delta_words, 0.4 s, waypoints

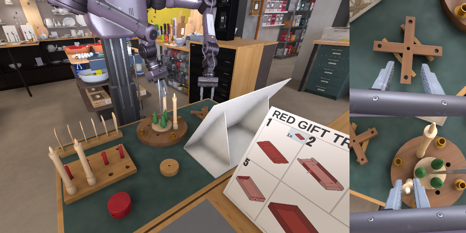R -57 310 760, 32 92 -20, -53 0 -85, 18. L 170 399 880, -10 86 -50, -98 0 21, 46. Base. Camera 483, -1 50 87, 100 3 0

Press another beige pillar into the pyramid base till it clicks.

R left 1 down 5 tipleft 1 close 18 L right 1 down 1 near 1 tipaway 0 B500500500
